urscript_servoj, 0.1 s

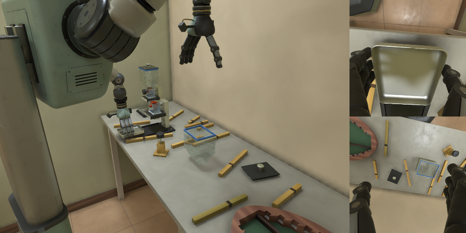R joints 143 33 -124 118 -69 37 79, 452 -173 1302, 0 0 -100, 0 100 0, 126, tips 0 -75 145, 23 74 147, 0 74 147, -23 74 147. L joints 74 54 -122 76 -43 3 10, 476 440 832, 0 -5 -100, 26 96 -4, 115, tips 0 68 146, 23 -65 147, 0 -65 147, -23 -65 147. Torso joints 909. Base. Camera -201 -725 1441, 63 68 -38, 72 -69 -4
servoj([2.5017, 0.5808, -2.1570, 2.0617, -1.2047, 0.6527, 1.3733]) # right
rq_move(0) # right
set_thumb([0.000, -0.075, 0.145]) # right
set_index([0.023, 0.074, 0.147]) # right
set_middle([0.000, 0.074, 0.147]) # right
set_ring([-0.023, 0.074, 0.147]) # right
servoj([1.2888, 0.9476, -2.1303, 1.3325, -0.7444, 0.0462, 0.1727]) # left
rq_move(22) # left
set_thumb([0.000, 0.068, 0.146]) # left
set_index([0.023, -0.065, 0.147]) # left
set_middle([0.000, -0.065, 0.147]) # left
set_ring([-0.023, -0.065, 0.147]) # left
set_torso([0.909])
set_base([0.000, 0.000, 0.0000])

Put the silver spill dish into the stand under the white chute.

servoj([1.2728, 0.8998, -2.1162, 1.2456, -0.7469, 0.1169, 0.1566]) # left
rq_move(53) # left
set_thumb([0.000, 0.051, 0.149]) # left
set_index([0.023, -0.053, 0.150]) # left
set_middle([0.000, -0.055, 0.149]) # left
set_ring([-0.023, -0.056, 0.148]) # left
set_base([0.000, 0.000, 0.0002])
